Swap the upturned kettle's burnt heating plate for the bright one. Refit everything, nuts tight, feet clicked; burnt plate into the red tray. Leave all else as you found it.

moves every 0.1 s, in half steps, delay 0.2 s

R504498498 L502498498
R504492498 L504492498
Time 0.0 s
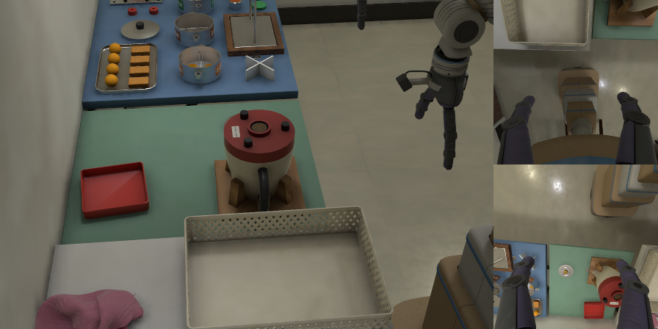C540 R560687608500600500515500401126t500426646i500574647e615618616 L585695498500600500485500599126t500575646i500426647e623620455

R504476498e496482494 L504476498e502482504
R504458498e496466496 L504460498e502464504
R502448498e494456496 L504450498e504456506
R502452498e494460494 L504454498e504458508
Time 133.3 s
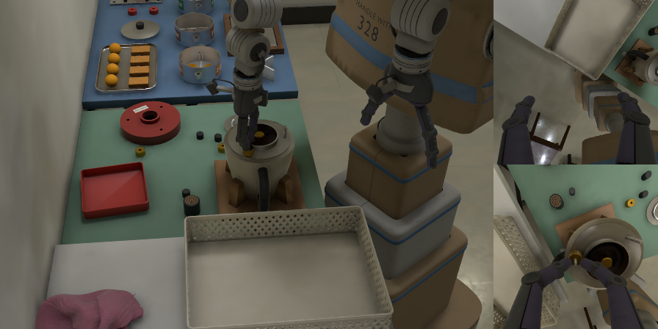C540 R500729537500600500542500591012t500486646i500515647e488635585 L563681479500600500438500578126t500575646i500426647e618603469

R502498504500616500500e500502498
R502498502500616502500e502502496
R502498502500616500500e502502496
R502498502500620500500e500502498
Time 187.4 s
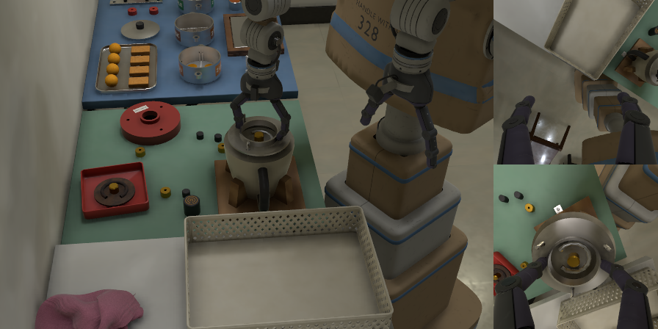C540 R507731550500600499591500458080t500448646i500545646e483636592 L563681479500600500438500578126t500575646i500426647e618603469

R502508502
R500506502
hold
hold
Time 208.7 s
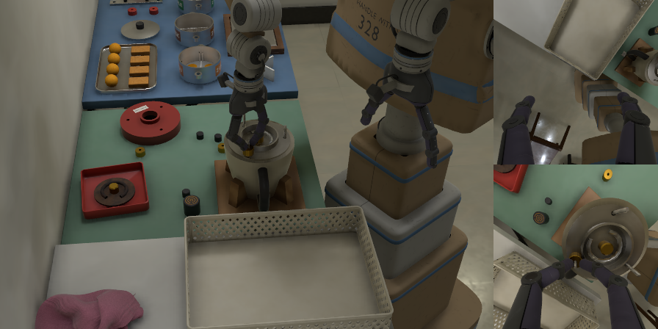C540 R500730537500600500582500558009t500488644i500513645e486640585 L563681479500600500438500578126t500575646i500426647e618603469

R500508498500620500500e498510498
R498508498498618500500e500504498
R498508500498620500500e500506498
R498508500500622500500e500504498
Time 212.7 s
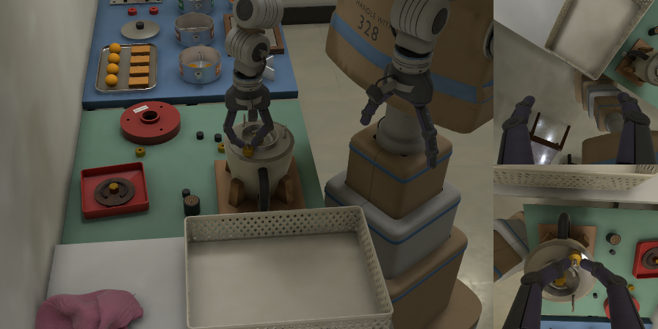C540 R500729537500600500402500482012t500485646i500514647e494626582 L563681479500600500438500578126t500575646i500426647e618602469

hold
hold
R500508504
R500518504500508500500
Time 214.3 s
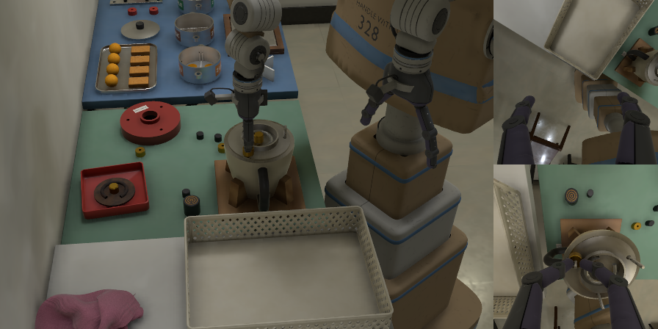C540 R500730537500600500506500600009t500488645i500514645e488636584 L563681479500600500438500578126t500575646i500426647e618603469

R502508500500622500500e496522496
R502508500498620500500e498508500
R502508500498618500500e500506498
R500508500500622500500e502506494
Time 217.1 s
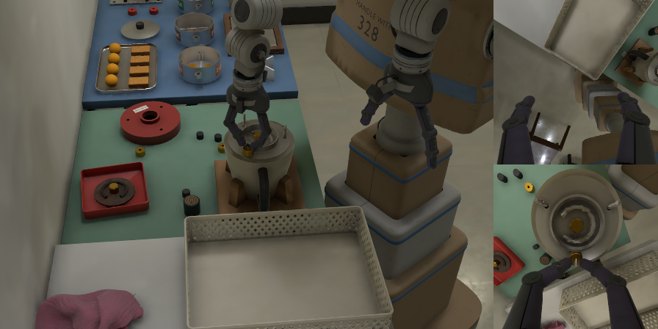C540 R500729537500600500594500466011t500486646i500514647e489633584 L563681479500600500438500578126t500575646i500426647e618603469

R500498502498392500500
R500496502498388500500
R502496504500390500500e508490496
R502498504500390500500e504498496
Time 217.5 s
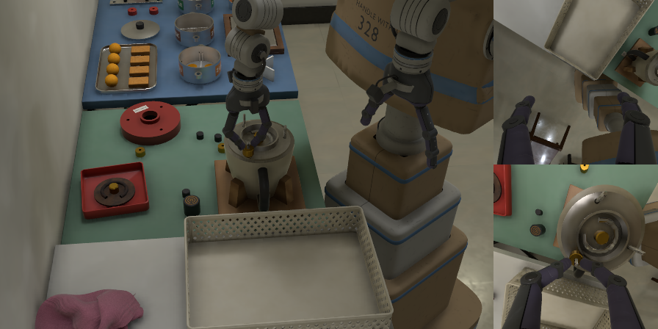C540 R500729537500600500593500538012t500485646i500514647e492629583 L563681479500600500438500578126t500575646i500426647e618603469

R500498502500388500500e500502498
R500498502498388500500
R502498502498390500500e500502498
R502498502500398502500e498506498
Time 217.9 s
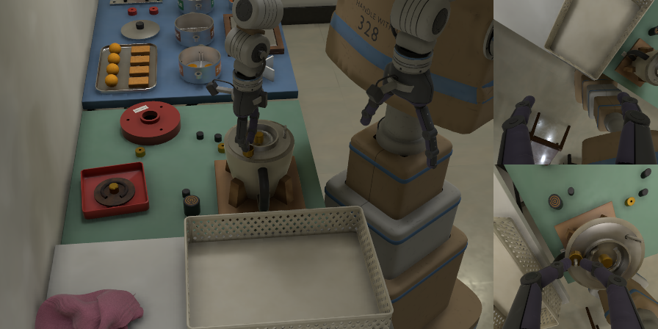C540 R500729537500600500524500597012t500485646i500514647e493627583 L563681478500600500438500578126t500575646i500426647e618603469

R500498502500436502500
R500498502500476500500
R502496502
hold
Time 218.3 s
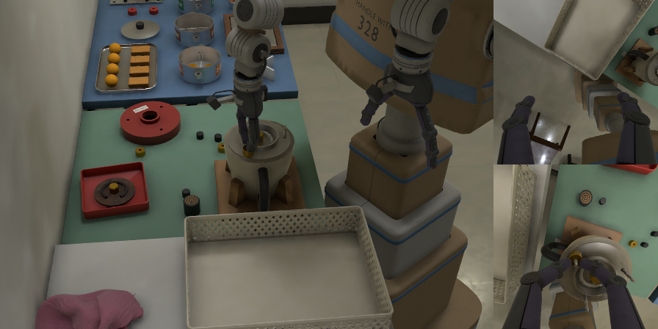C540 R500729537500600500465500594012t500485646i500514647e493627583 L563681479500600500438500578126t500575646i500426647e618603469

R502500502
R502508502
R502514502500508500500
R502514502498546500500
R502512502498588500500
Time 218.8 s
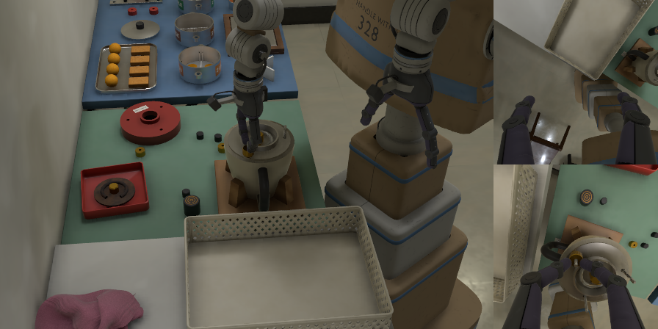C540 R500730537500600500465500594012t500485646i500514646e493627582 L563681479500600500438500578126t500575646i500426647e618603469

R504510500500606498500t500504499i500497500
R504510500500612498500t500509497i500490497
R502510500498612500500t500513495i500483494
R502510500498612500500
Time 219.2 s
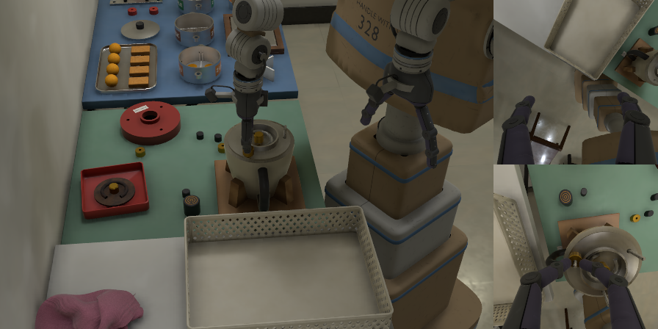C540 R500730537500600500508500600011t500485646i500513645e491631583 L563681479500600500438500578126t500575646i500426647e618603469

R502508504500614500500t500508497i500488496e490526499
R502508504500614500500t500507497i500491497e492526498
R502508504500614500500t500505498i500493498e492528498
R502508502500614498500t500503499i500496499e492526500
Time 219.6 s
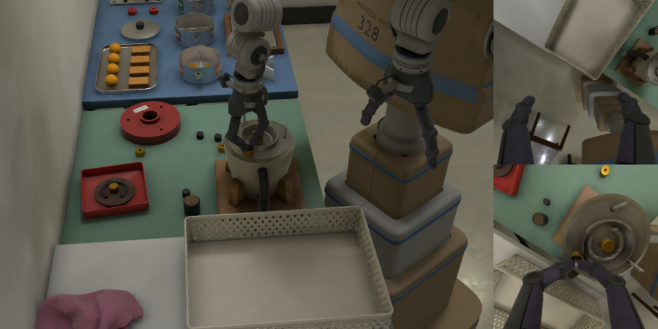C540 R500731537500600500585500552003t500490644i500509644e488636584 L563681479500600500437500578126t500575646i500426647e618603469

R502508502500612498500t500502499i500497500
R502508502500612498500i500498500e498514496
R502506502500614498500e498508498
R502506502500614498500t500503499i500497500e500504498
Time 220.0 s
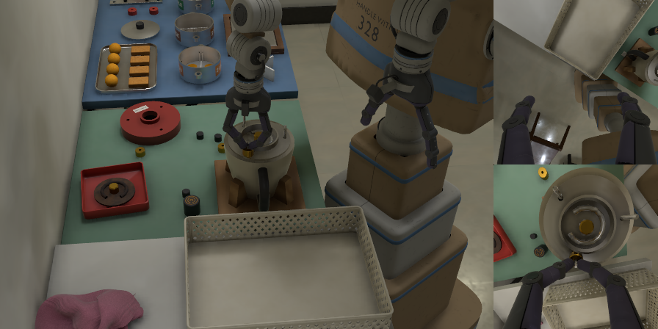C540 R500731537499600500596501472003t500489644i500509644e486640585 L563681479500600500438500578126t500575646i500426647e618603469

R502506502500612498500t500505499i500496499
R504506502500612500500i500495499e498510498
R504506502500614500500i500495498e500504498
R504506502498612500500i500496499
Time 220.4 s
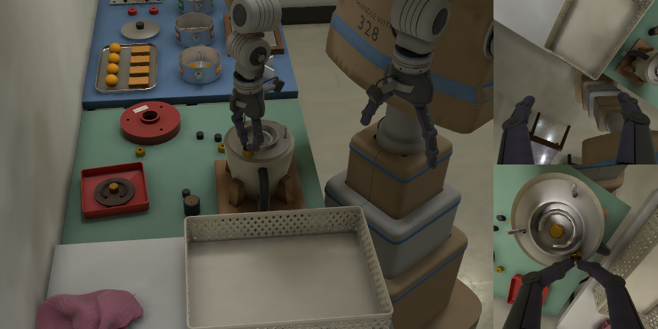C540 R500731537500600500543500410003t500488644i500508644e486640584 L563681479500600500438500578126t500575646i500426647e618603469

R504506502498612498500t500503499i500498500e496508502
R504506502498604498500t500501500i500500501
R504496502498568500500i500501501
R502488502t500499500i500502501
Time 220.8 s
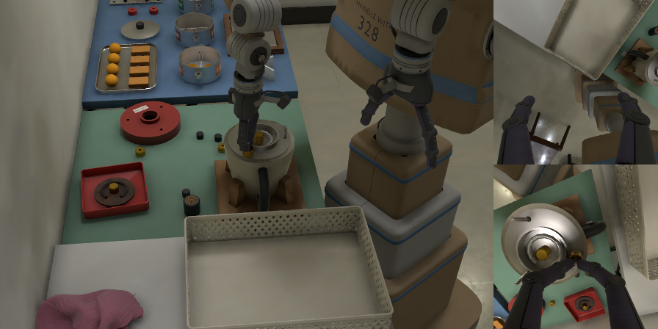C540 R500731537500600500461500408003t500489645i500509644e486640585 L563681479500600500438500578126t500575646i500426647e618603469

R502488502i500501501
Rt500499501i500503501
Rt500497501i500504501
Ri500503501
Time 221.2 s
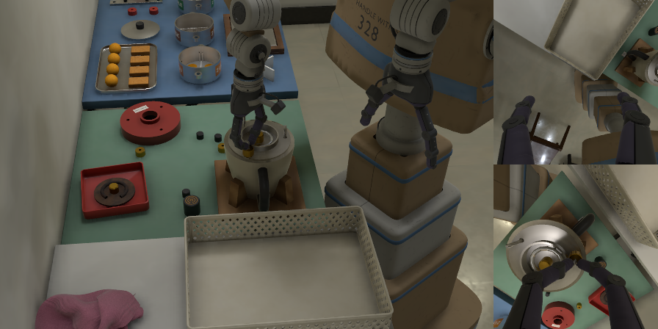C540 R500729537500600500436500423005t500488645i500510645e486641585 L563681478500600500437500578126t500575646i500426647e618603469

R500492502t500493501i500508501e504492498
R500470504t500482501i500519501e506478502
R493450510500498500500t500483500e507458512
R467452526500480500500e498452532
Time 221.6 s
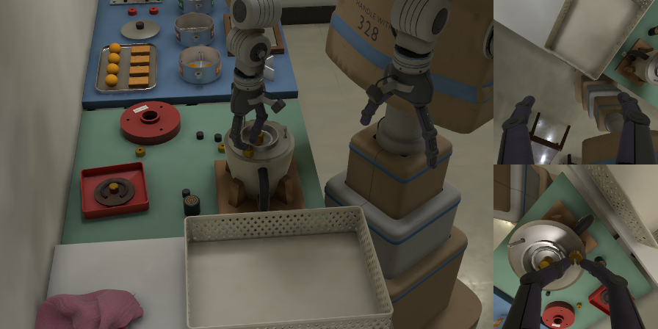C540 R500728537500600500436500423017t500483646i500516646e486640585 L563681479500600500437500578126t500575646i500426647e618603469

R436466547500458500500e485462551
R419482558500448500500
R417494560502446500500
R415504560502444500500
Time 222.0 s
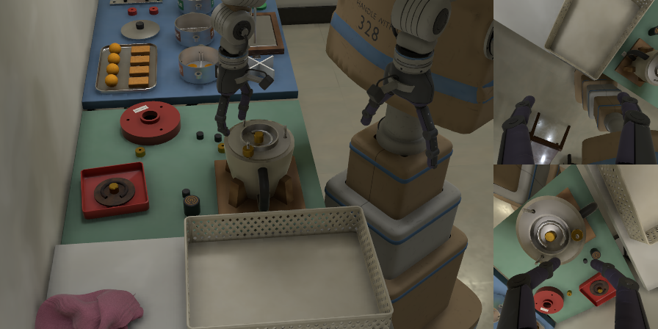C540 R492720542500600499449499414047t500468646i500531647e485630593 L564681478500600500438500578126t500575646i500426647e618603469

R417516560500444500500
R421532556500442500500
R427548552500442502500e478538529
R431560549500442502500e477552525
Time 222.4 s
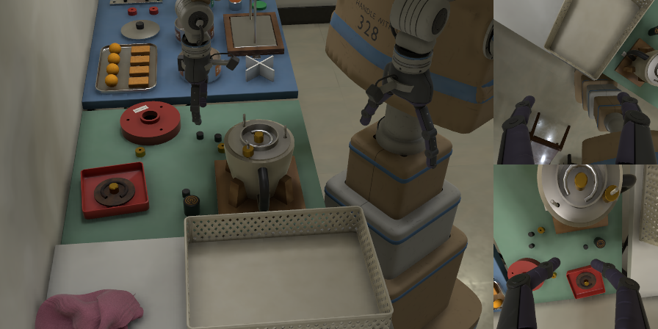C540 R471722556501600500493500400048t500467646i500532647e479630605 L563681479500600500437500578126t500575646i500426647e618603469

R434566547500444502500e479558521
R438566545500446502500e483558513
R438566545500444502500e485560513
R438566545500444502500e490566505
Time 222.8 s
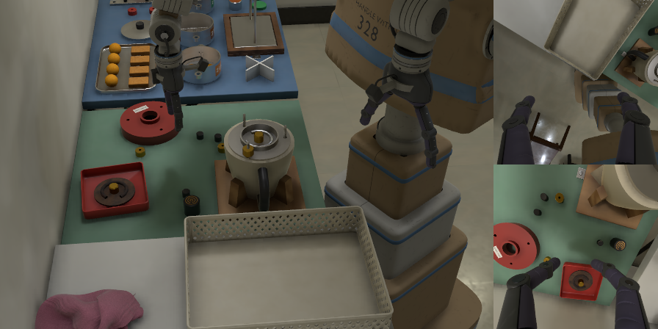C540 R456736567501600500535499406048t500467646i500532647e475640612 L563681479500600500438500578126t500575646i500426647e618603469

R440566545500444502500e494562498
R440568543500444502500e501558486
R442564541500448502500e503564476
R452552534500456502500e509560474
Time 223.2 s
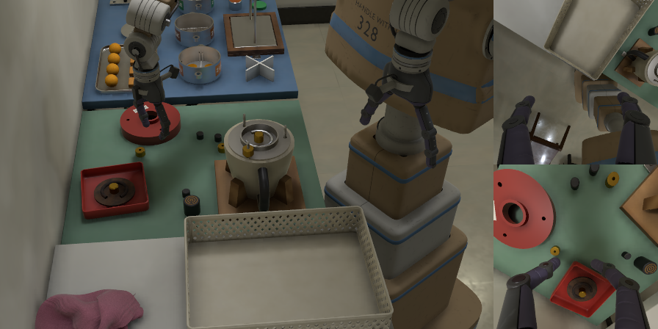C540 R442751577501600500570499429048t500467646i500532647e472653614 L563681479500600500438500578126t500575646i500426647e618603469

R467538524500466502500e511548473
R483518511500482502500
hold
hold
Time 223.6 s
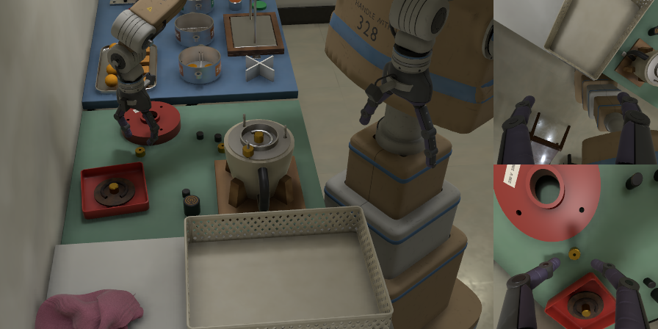C540 R432762583501600500588499452048t500467646i500532647e473665609 L563681479500600500438500578126t500575646i500426647e618603469

hold
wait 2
R506496498
R508494498
hold
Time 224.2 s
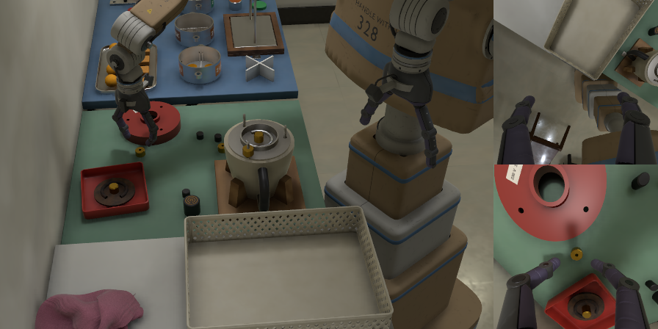C540 R431762583501600500588500453048t500467646i500532647e474666609 L563681479500600500438500578126t500575646i500426647e618603469

hold
hold
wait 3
R504516502t500505500i500494500
R504534502
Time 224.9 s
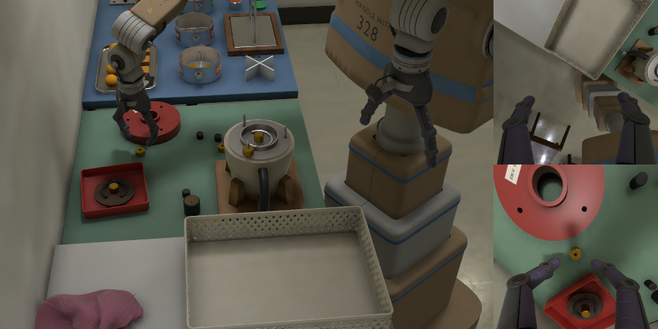C540 R432762583500600500588500453048t500467646i500532647e474666609 L563681479500600500438500578126t500575646i500426647e618603469

R504534502498500502500t500505500
R504526502t500505500i500494500
R504520502t500505500i500494500
R504514500t500505500i500494500
